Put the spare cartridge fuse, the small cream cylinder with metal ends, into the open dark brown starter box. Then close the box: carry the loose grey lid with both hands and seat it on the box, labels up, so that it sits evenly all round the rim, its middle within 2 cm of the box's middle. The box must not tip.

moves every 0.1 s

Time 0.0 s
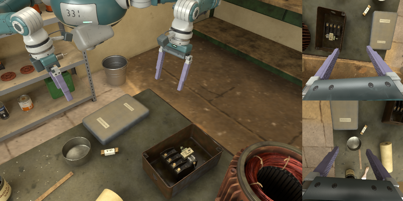C543 R431619392516599498560489421080e375572421 L514619403483597484421496562080e551565462

R500500500500500500484 L500500500500500500493
R499500500500501499500 L498501499
R499501500501502498467 L496502497499502501485
R498503501501505496500 L491504494498504503500
R496504501502507493462 L486506492497505505489
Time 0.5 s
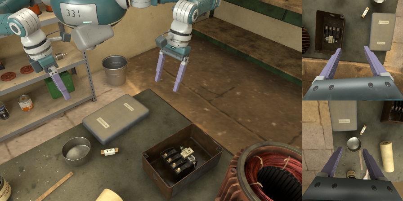C543 R430620392520598498556487418055e373573422 L511620402480596483424495565061e551565461

R494504501502510491500 L481508489496506506500
R494505501503512489464 L478509487495508507493
R493506501503512489500 L477509485494509508500
R493506501503512489467 L476509485494509508492
R493505501503513488500 L476509485494508508500
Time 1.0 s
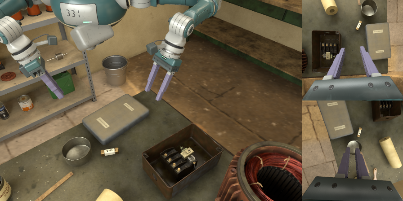C543 R427622393538592497534483408010e362579428 L499624395464591479435492576043e550567456

R493505501503513488500 L476510486494508508500
R493504502503513488500 L476510487494509508500
R495503503503513488500 L476509486494509508500
R497501504503512489500 L475509488494509508500
R499499506503512489500 L474510489494509508500
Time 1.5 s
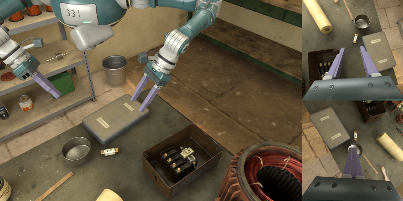C543 R424624394556582490508483402000e352585438 L486630388448582477450492586043e548570448

R500496508503513488500 L473510491494508508500
R502495510503513488500 L473509492494508508500
R502495510503512488500 L473509493494509507500
R502495510503512488500 L473510493494509507500
R502494510503513489500 L472510494494508508500
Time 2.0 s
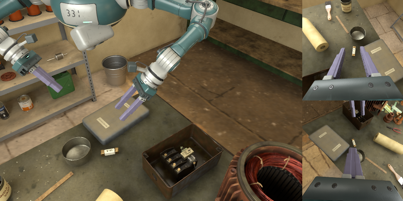C543 R425621400569570479481489402000e344587449 L472635384433571479465495594043e544575440

R502494510503513489500 L473509494494508508500
R501495508503511489500 L475508494495508507500
R501495508503510490500 L478508495496507506500e489512488
R501496506502508492500 L483506496496506505500e491509491
R501497504501505495500 L488504497497504504500
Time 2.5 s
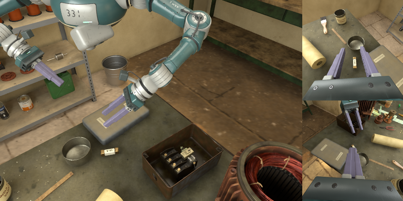C543 R425619404575558468462498407000e339587459 L460639381423561482478500597043e538582434

R501499502500503497500 L494502498
R500500501500501499500
L500500500
hold
hold
R500502500 L500502500
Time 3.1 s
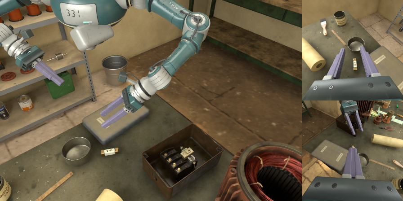C543 R425618404575557467461499408000e339587460 L459639381422561483478500598043e537583433

R500507500e500506499 L500507500e500507500
R500513500e500514499 L500513500e500514500
R500519500e500520500 L500520500e500520500
R501524500e501523500 L500524500e499523500
R500527500e501523501 L500526500e499524500
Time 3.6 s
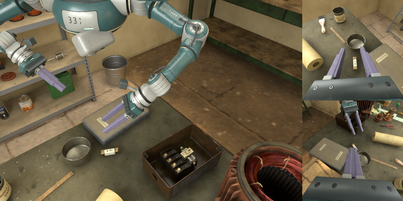C543 R425625404575557467461499408000e339594460 L459646381422561483478500598043e537591433

R500524500e500521501 L500524500e499522500
R500520500e500519500 L500520500e500519500
R500519500e500519500 L500519500e500519500
R500518500e500519500 L500519500e500519500
R500518500e500519500 L500518500e500518500
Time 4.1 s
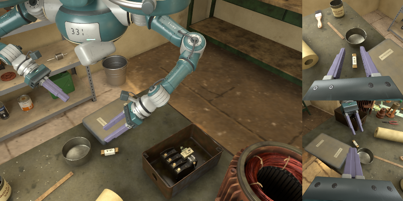C543 R425638404575557467461499408000e339605460 L459659381422561483478500598043e536602433

R500517500e500518500 L500517500e501518500
R500518500e500519500 L501518500e501518500
R500520500e500520500 L500520500e500520500
R500520500e500520500 L500520500e500520500
R500520500e500519500 L500520500e500520500
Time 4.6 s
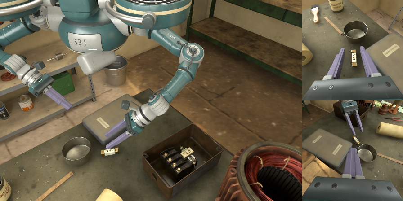C543 R425648404575557467461499408000e339615460 L459669381422561483478500598043e536612433

R500518500e500518500 L500518500e500518500
R500517500e500518500 L500517500e500518500
R500513500e499516499 L500513500e501515500
R500507500e499511499 L500507500e502510500
L500502500
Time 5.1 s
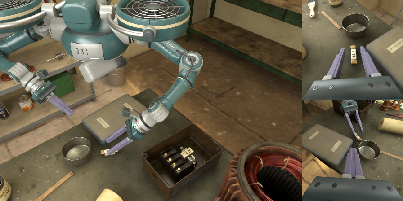C543 R425655404575557467461499408000e339623460 L459676381422561483478500598043e537620433

hold
R500501500
hold
hold
L500502500
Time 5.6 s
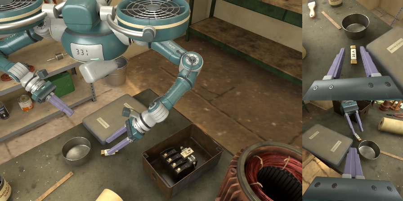C543 R425655404575557467461499408000e339624460 L459676381422561483478500598043e537620433

L499504500
L498508500
L497512500500501500500
L497514500
L497514500500500500472
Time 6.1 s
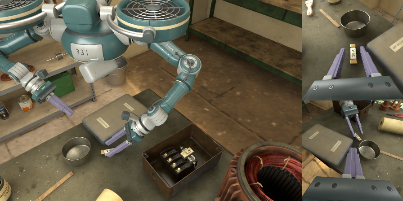C543 R425656404575557467461499408000e339624460 L458681381422560483479500598043e535623432

L498511500
L498508500
hold
hold
hold
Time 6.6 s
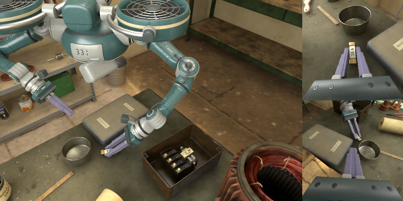C543 R425656404575557467461499408000e339624460 L457685381422560483478500598018e534625432

L500500500500500500494
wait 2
L501495500
L501489499
L503480499500498500500
L504472499500495500500
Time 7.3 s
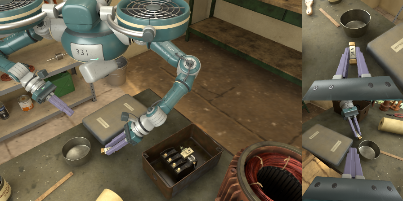C543 R425656404575557467461499408000e339624460 L458680381422561482477500597017e535622432

L508464499501491499500
L511459498502488499500
L514461498502485500500
L517467498502482500500
L521476498503481500500
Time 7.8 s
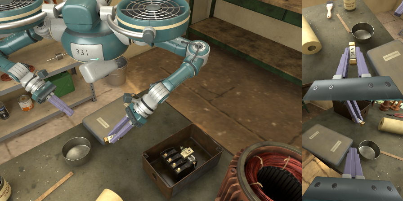C543 R425656404575557467461499408000e339624460 L463662380428562468458499591017e544610440

L525484498503481499500
L528493498503481499500
L529498498502481499500
L530500499502481499500
L531500499503481499500
